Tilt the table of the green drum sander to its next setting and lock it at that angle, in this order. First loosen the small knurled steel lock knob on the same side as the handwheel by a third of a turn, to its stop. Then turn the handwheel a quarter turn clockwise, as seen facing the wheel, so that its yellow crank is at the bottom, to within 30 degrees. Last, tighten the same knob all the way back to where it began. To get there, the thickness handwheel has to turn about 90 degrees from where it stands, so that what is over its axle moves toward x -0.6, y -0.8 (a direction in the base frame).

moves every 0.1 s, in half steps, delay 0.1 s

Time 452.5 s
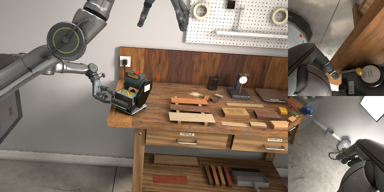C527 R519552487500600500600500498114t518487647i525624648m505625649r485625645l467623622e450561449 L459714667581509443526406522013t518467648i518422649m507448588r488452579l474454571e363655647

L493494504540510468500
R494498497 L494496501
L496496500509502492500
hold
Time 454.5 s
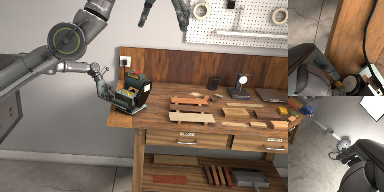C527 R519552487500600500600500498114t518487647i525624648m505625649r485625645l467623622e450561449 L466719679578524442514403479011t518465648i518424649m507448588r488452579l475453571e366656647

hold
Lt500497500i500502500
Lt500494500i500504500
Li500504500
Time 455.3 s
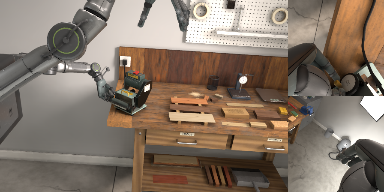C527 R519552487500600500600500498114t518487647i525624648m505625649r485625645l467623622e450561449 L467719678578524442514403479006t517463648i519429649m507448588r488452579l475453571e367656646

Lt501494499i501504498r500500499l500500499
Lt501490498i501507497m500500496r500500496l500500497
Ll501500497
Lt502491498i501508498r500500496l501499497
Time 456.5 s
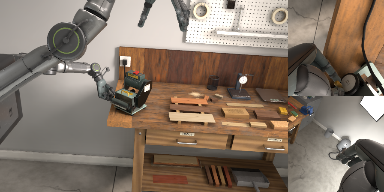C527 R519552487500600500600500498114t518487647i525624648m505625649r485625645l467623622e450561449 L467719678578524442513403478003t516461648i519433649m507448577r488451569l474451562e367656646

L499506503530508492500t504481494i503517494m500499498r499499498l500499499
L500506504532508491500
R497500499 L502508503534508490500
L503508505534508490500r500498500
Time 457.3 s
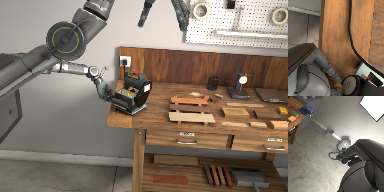C527 R519552487500600500600500498114t518487647i525624648m505625649r485625645l467623622e449560450 L468722679574536443499416445001t511460647i521436648m508447575r488448567l474450561e360655647

L508500509532510491500
L508498509532512491500t512479494
L509496511532512491500
L509494511532512491500
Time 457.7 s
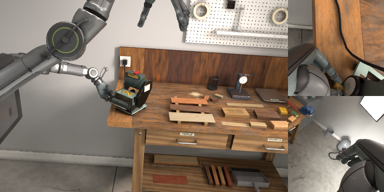C527 R519552487500600500600500498114t518487647i525624648m505625649r485625645l467623622e449560450 L469723680572543445491428432001t510461647i521438648m508447575r488448567l474450561e358655647

L509492511532512491500t514478493i501512495
L507490512527512491500
L505490509t516478494
hold
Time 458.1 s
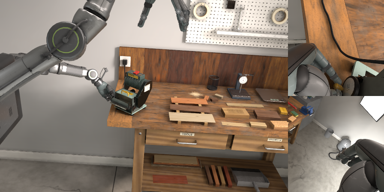C527 R519552487500600500600500498114t518487647i525624648m505625649r485625645l467623622e449560449 L470724682569549447482441422001t510461647i520439648m508447575r488448567l474450561e356655647

L500490504503500498500t517477493i502510496
hold
hold
R495500496 L503490505
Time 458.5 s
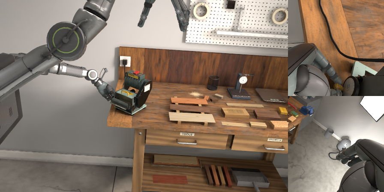C527 R519552487500600500600500498114t518487647i525624648m505625649r485625645l467623622e449560449 L470724682569549447480443420001t510461648i520439648m508447575r488448567l474450561e356656646

L504490507
L505490509
L506490510
hold
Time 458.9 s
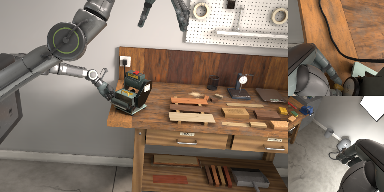C527 R519552487500600500600500498114t518487647i525624648m505625649r485625645l467623622e449561449 L470724682569549447480443420000t509461648i521439647m508447575r488448567l474450561e357656646

hold
hold
hold
hold
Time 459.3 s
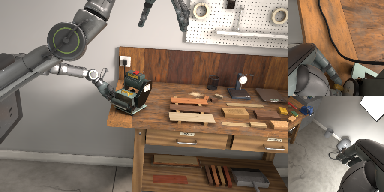C527 R519552487500600500600500498114t518487647i525624648m505625649r485625645l467623622e450561449 L471724683569549447480443420000t509461648i521440647m508447575r488448567l474450561e357656646

L496488498t514483496i500506498
L493488495t505494499i500502499
L489488493t500501500i500500499
L485490494i501501499
L472488504t500502500i501501499
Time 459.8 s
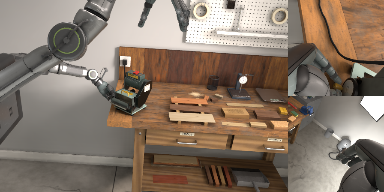C527 R519552487500600500600500498114t518487647i525624648m505625649r485625645l467623622e450561449 L470723683570549448480443420002t509461647i520436648m508447575r488448567l474450561e356655647

L458486515497498502500t500502500i500502499
L450486517480492509500t500504500i500500499
L450486512460484518500t503505500i499494500m500501503r500502503l500502502
L458486503446478526500t506502500i498490501m500503505r500501503l501503504
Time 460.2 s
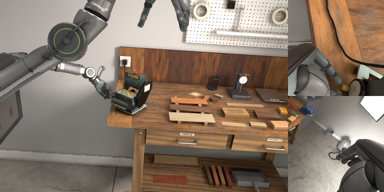C527 R519552487500600500600500498114t518487647i525624648m505625649r485625645l467623622e450561449 L464722685570548447484438423005t509465647i521436647m508447575r488448567l474450561e353651648

L464486493441476529500t507500501i498491502m500501508r500503508l501502507
L470484483439476530500i498494501m500500505r500500505
L475482475439476530500t503499500m500500503r500500504l501500504
L480482468437476531500m500500503r500500502l500500502
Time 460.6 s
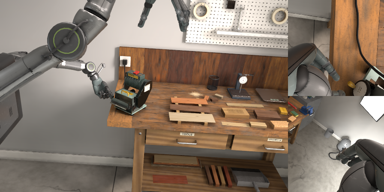C527 R519552487500600500600500498114t518487647i525624648m505625649r485625645l467623622e450561449 L458719684571540442506415448011t516466648i518425649m508448582r488451574l474453568e356648649

L484484463437476531500r500500502l500500502
L490484458437476531500t501500500m500500503r500500502l500500502
L497484454439476530500m500500503r500500502
L503486452439476530500
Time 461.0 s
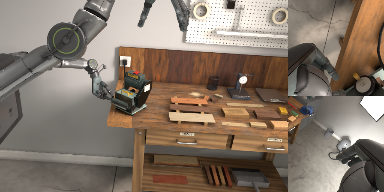C527 R519552487500600500600500498114t518487647i525624648m505625649r485625645l467623622e450561449 L456717678574531440527405484011t517465648i518424649m508449585r488451577l474453570e362649649

L506488450439476530500m500499502r500501501
L511490450436476529500r500501501
L515490450436476529500r500501501
L522492453436476529500
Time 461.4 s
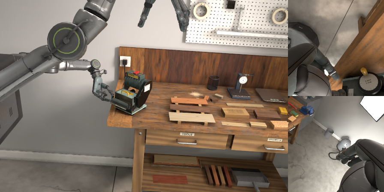C527 R519552487500600500600500498114t518487647i525624648m505625649r485625645l467623622e450561449 L458715671578523442542412523011t518465648i518424649m508448588r488452578l474453571e369654647

L524494457442478528500
L520496466458486519500
L514496476478492510500
hold
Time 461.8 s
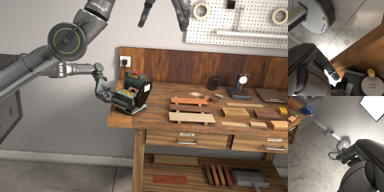C527 R519552487500600500600500498114t518487647i525624648m505625649r485625645l467623622e450561449 L462714666582517445549431553011t518465648i518424649m508448588r488452579l474453571e381659643

hold
hold
hold
hold
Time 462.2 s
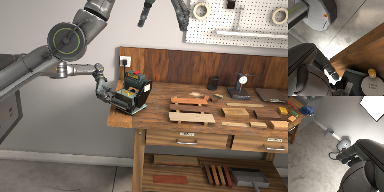C527 R519552487500600500600500498114t518487647i525624648m505625649r485625645l467623622e450561449 L463714665582517446549432554011t518465648i518424649m508448588r488452579l474453571e383660643

hold
hold
L494496494
hold
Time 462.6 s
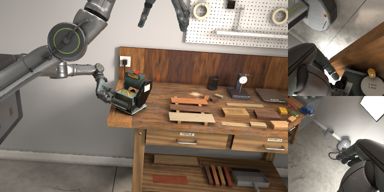C527 R519552487500600500600500498114t518487647i525624648m505625649r485625645l467623622e450561449 L463714665582517446549432554011t518465648i518424649m508448588r488452579l474453571e383660643

L496496493
hold
hold
hold
Lt500499500i500501500
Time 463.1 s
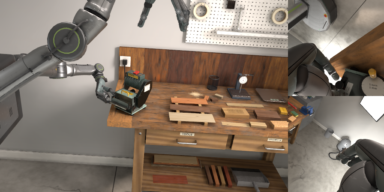C527 R519552487500600500600500498114t518487647i525624648m505625649r485625645l467623622e450561449 L463714665582517446549432554011t518465648i518424649m508448588r488452579l474453571e382660643

L495494496t500495500i500504500
hold
Lt500496500i500505500
Lt500500499i500501500
Lt501486496i502514496m500500499r500500498l501500499
Lt503472489i505527488m500500496r500500496l501500497
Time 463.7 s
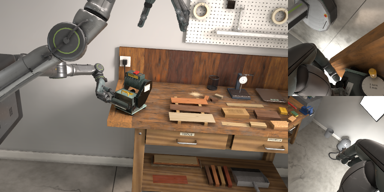C527 R519552487500600500600500498114t518487647i525624648m505625649r485625645l467623622e450561449 L463714665582517446549432554006t518462648i518427650m508448588r488452579l474453571e382660643

Lt504462483i507536481
Li507535482m500500496r500500496l501500497
Lt503474488i505527486m500500496r500500497l501499497
Lt504473487r500500497
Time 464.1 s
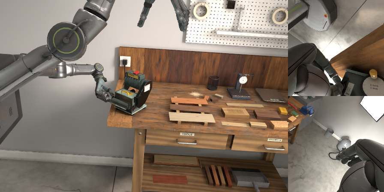C527 R519552487500600500600500498114t518487647i525624648m505625649r485625645l467623622e450561449 L462714665582517446549432554000t518451645i520435647m508448584r488452575l475453567e381660643

R497500495 Li505528485m500500496r500499497l500500497
L503498494t504473486m500500496r500499497l500500497
hold
L505498493i505529484m500500497r499499497l500499498
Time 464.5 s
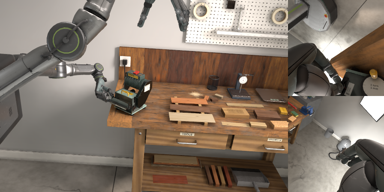C527 R519552487500600500600500498114t518487647i525624648m505625649r485625645l467623622e450561449 L462714665582517446550432554000t518451645i520435647m508448579r489452571l475452564e382660643

L506498490
L507498489m500499497r499499498l500499498
hold
L509498488502500499500r500498499l500499499
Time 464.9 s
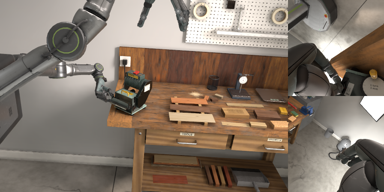C527 R519552487500600500600500498114t518487647i525624648m505625649r485625645l467623622e450561449 L462714665582517446549432554000t518451645i520435647m508447576r488451568l474451562e381660643

L509498488512502489500
L509498488522504478500
L509500488532506471500
R498500497 L507500489534506467500
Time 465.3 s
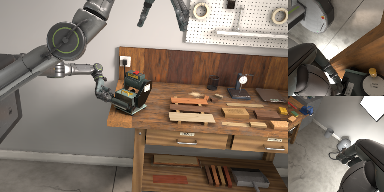C527 R519552487500600500600500498114t518487647i525624648m505625649r485625645l467623622e450561449 L462714665583516446547427550000t518451645i520435647m508447575r488449567l474450561e377659644

R499500494 L511498487536506466500
L512498489537506468500
R500502496 L510498490537508468500
L510498490537508468500
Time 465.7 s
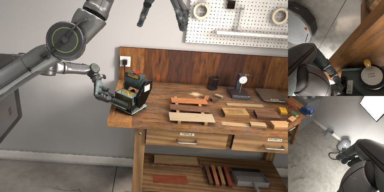C527 R519552487500600500600500498114t518487647i525624648m505625649r485625645l467623622e450561449 L462714665583511446533411532000t518451645i520435647m508447575r488449567l474450561e365657646

L510498490539508467500
R500500496 L510496490540508468500
L510496490540508468500
L512496489538508469500
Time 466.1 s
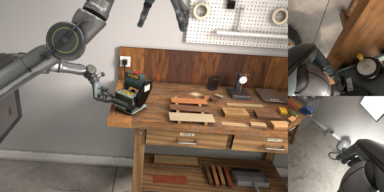C527 R519552487500600500600500498114t518487647i525624648m505625649r485625645l467623622e450561449 L462715665583508444516402510000t518452645i520435647m508447575r488449567l474450561e357653647

L512496489538508469500
L512496489539506471500
L512494489541506470500
L512494489541504470500
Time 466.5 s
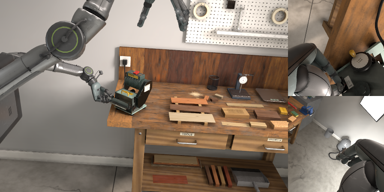C527 R519552487500600500600500498114t518487647i525624648m505625649r485625645l467623622e449560449 L462715665581507442499401488000t518452645i520436647m508447575r488449567l474450561e351651648

L509494488541504470500
L509494488539502471500
L509496488539500471500
L511496487541500470500
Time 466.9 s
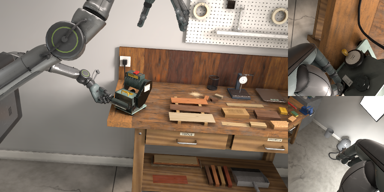C527 R519552487500600500600500498114t518487647i525624648m505625649r485625645l467623622e449560449 L462715665581507442483408466000t518452645i520436647m508447575r488449567l474450561e345650647

L511496487540500468500
L509496488539500471500
L509496488528500480500
L509496488515500489500
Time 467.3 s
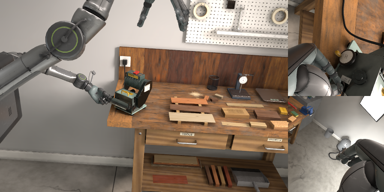C527 R519552487500600500600500498114t518487647i525624648m505625649r485625645l467623622e449560449 L462715665582505443468422446000t518452645i520436647m508447575r488449567l474450561e341653646

hold
hold
hold
L505494493t503473487i505528485r500500499
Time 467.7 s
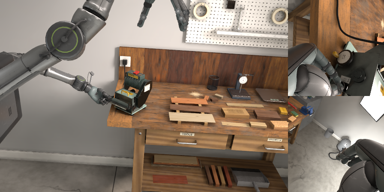C527 R519552487500600500600500498114t518487647i525624648m505625649r485625645l467623622e449560449 L462715665583505444465427442000t518452645i520436647m508447575r488449567l474450561e340654645

L502494495t502481492i503519490m500500502r500501502l501501502
L499494498t500499500i500503499m499501509r500502505l501501504
L496496498t500511503i499490502m499501508r500501507l501503507
L494496501500500500500t500514503i498488503m499501510r500501505l501502508
R494498497 L492496502495500503500t500516503i498487503m500500506
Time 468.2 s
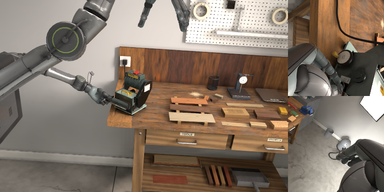C527 R519552487500600500600500498114t518487647i525624648m505625649r485625645l467623622e449561449 L462715665582505444465427442000t518452645i520435647m507448582r488451572l475452565e340653645

L493494499484502512500t500515503i499495501m500501504r500500502l500500502
L491494500469500522500t500504501m500500502r500500502l500500502
L493494499459500533500t500498500r500500502l500500501
L496496500451500539500r500500502
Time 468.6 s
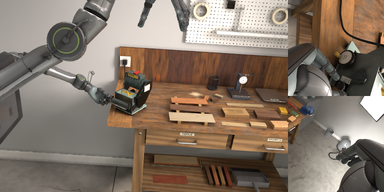C527 R519552487500600500600500498114t518487647i525624648m505625649r485625645l467623622e450561449 L461714666582505443469421448015t518469649i518424650m507449588r488451575l475453570e341652646

L497496499446500542500
L499498498442496544500r500501502
L500496496441494545500
L500496496441492545500
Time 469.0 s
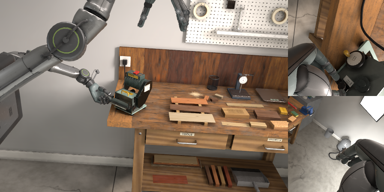C527 R519552487500600500600500498114t518487647i525624648m505625649r485625645l467623622e450561449 L461714666581506442489404475011t518465648i518424650m507448588r488451577l475453571e347649648

L497494495441490545500
L497494495441490547500
L499494494441490547500
L502494492442492549500
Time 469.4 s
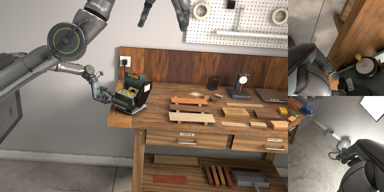C527 R519552487500600500600500498114t518487647i525624648m505625649r485625645l467623622e450561449 L461714666583508445516402510011t518465648i518424650m507448588r488452578l475453571e356652648

L507494489450492542500
L511494487467496528500
L508496486
R494498497
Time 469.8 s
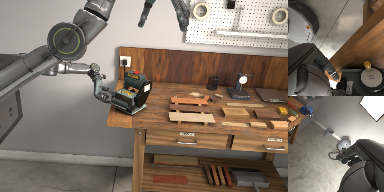C527 R519552487500600500600500498114t518487647i525624648m505625649r485625645l467623622e450561449 L462714666583513446538416539011t518465648i518424650m507448588r488452578l475453571e369657646

hold
hold
hold
hold
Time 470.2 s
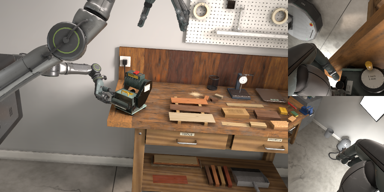C527 R519552487500600500600500498114t518487647i525624648m505625649r485625645l467623622e449560449 L462714665583513446539417540011t518465648i518424650m507448588r488452578l475453571e370658645

hold
R495500496 L498496497
hold
L499496498
hold
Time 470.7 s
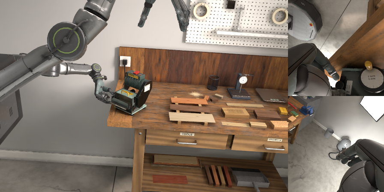C527 R519552487500600500600500498114t518487647i525624648m505625649r485625645l467623622e450561449 L463714665583513446539417540011t518465648i518424650m507448588r488452578l475453571e370658645

hold
hold
hold
Lt500498500i500502500
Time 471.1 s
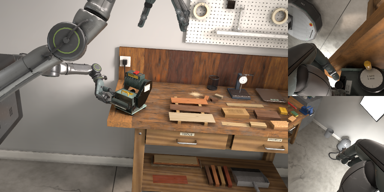C527 R519552487500600500600500498114t518487647i525624648m505625649r485625645l467623622e450561449 L463714665583513446539417540011t518465648i518424650m507448588r488452578l475453571e371658645

Lt500494500i500506500
Lt500494500
Lt500494500i501507500
Lt500494498i501506498
Lt502480493i504521492m500500497r500500498l500500498
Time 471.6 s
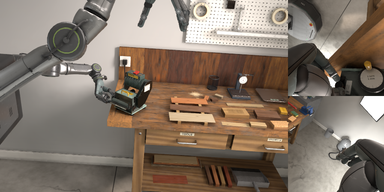C527 R519552487500600500600500498114t518487647i525624648m505625649r485625645l467623622e450561449 L463714665583513446539417540005t518461649i518428650m507448588r488452578l475453571e371658645

Lt504466485i506533484m500500496r500500496l501500497
Lt505461481i508538480
Lt504466485i506533484m500500496r500500496l501499497
Lt502478491i504522490m500500496r500500497l501499497
L502494492t503478491i505523489m500500496r500500497
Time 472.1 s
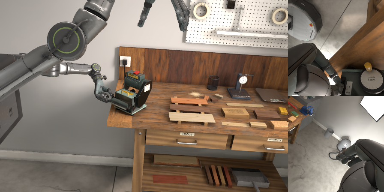C527 R519552488500600500600500498114t518487647i525624648m505625649r485625645l467623622e450561449 L462714666583513446539417540000t518451645i520436647m507448584r488452574l475453568e371658645

R498500492 L502494492500500500500t503477490i505524488m500500496r500499497l500500497
Lt503476489i505525487m500500496r500499497
R495500496 Li505526487l500499497
L504494491t503475488i505527486m500499497r499499498
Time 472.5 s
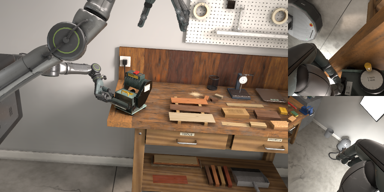C527 R519552487500600500600500498114t518487647i525624648m505625649r485625645l467623622e450561449 L462715666583513446539417540000t518451646i520436648m508448579r489452570l475452564e370658645

L506494490t503474487i505528485r499499498
L507496489t503473487r499499498l500499499
L509496488t503472486i505529484m500500499r500498498
L511496487t503471485i505530483l500499499
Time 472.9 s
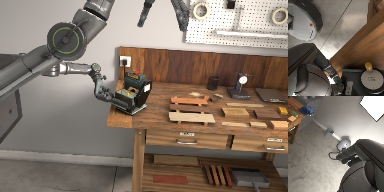C527 R519552487500600500600500498114t518487647i525624648m505625649r485625645l467623622e450561449 L462714665583513446539417540000t519451646i521436648m508447576r488450568l474451562e370658645

L513496486508502491500
L514496485519504480500
L514496485528506473500
L515496482533506470500
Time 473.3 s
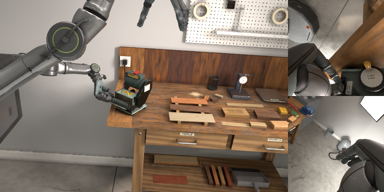C527 R519552488500600500600500498114t518487647i525624648m505625649r485625645l467623622e450561449 L462714665583512446535413535000t519451646i520436648m508447576r488449567l474450561e368658646

L517496481535508469500
L517496481535508469500
L519496480535508469500
L520496479535508469500
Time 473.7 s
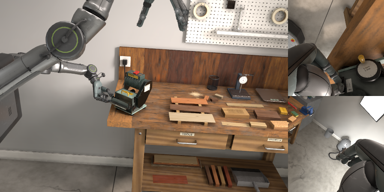C527 R518552488500600500600500498114t518487647i525624648m505625649r485625645l467623622e450561449 L462715665583509445520403516000t520452646i520436648m508447576r488449567l474450561e360655647

L520494479535508469500
L522494478538508469500
L522494478538508469500
L524494477538510469500
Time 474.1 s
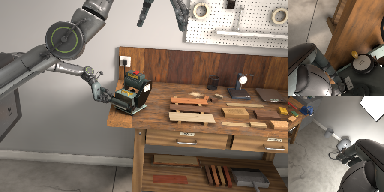C527 R518552488500600500600500498114t518487647i525624648m505625649r485625645l467623622e450561449 L462715665582506444504400495000t521452646i520436647m508447576r488449567l474450561e353652648

L524494477538508469500
L524494477539506471500
L524494477539504471500
R503502494 L524494477539504471500
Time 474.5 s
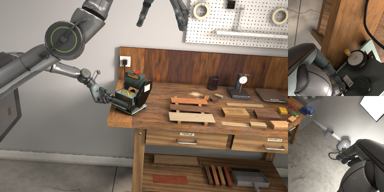C527 R518551487500600500600500498114t518487647i525624648m505625649r485625645l467623622e450561449 L462715665581505442487404474000t524452646i520436648m508447576r488449567l474450561e348651647

R504502495 L524494477539502471500
L525494479538502469500
L525494479538502469500t497469485i506531483m500499499
L525494479537502472500
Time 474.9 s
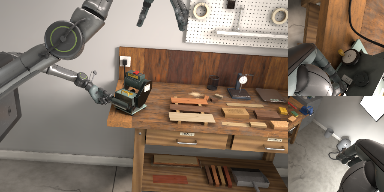C527 R518551487500600500600500498114t518487647i525624648m505625649r485625645l467623622e449560449 L462715665582504443472415454000t526452646i520436647m508447576r488449567l474450561e343652646

L525492479529502479500
hold
hold
hold
